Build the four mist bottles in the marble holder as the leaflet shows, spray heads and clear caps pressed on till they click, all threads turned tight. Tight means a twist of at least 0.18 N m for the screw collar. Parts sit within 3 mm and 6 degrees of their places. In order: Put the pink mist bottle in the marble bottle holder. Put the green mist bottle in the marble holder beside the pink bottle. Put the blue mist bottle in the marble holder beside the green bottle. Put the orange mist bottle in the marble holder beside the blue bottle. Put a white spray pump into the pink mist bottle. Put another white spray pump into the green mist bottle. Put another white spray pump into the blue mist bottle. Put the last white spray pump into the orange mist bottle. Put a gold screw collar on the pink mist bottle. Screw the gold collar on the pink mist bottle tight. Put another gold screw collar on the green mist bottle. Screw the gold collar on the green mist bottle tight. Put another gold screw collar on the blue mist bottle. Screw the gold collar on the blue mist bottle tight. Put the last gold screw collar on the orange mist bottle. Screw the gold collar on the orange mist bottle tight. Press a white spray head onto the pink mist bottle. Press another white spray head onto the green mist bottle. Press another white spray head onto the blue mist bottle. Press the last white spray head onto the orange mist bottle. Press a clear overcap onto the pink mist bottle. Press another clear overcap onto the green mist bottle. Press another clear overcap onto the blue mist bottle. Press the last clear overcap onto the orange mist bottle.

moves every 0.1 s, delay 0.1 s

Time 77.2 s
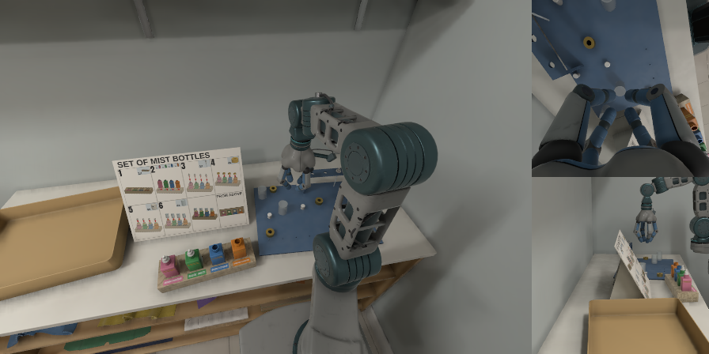C545 R532634382499600501412499452028t500477658i524500657m500524658r477500657e545553314

R553498538
R551498536
R548497534
R545498532
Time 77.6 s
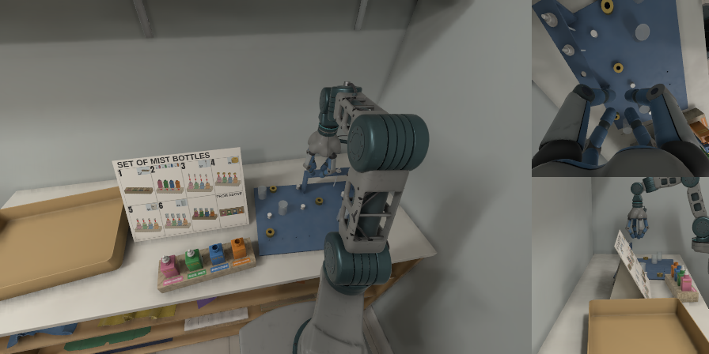C545 R554633397499600500412499453028t500477658i524500657m500524658r477500657e552557328

R542498531
R539499529500500499500
R531504523
R521509517
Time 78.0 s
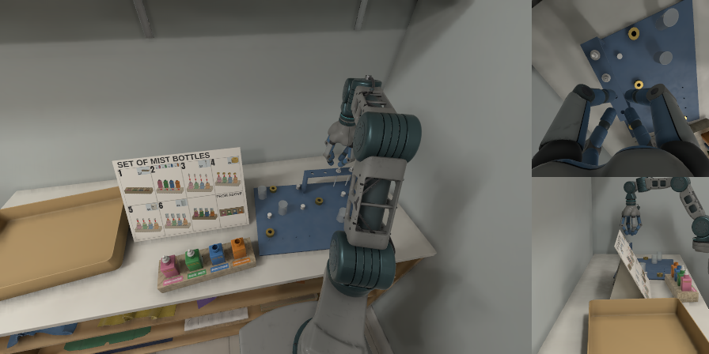C545 R573633409500600499412499453028t500477658i524500657m500524658r477500657e559564340

R511510510
R504509504
R501507501
R500504500
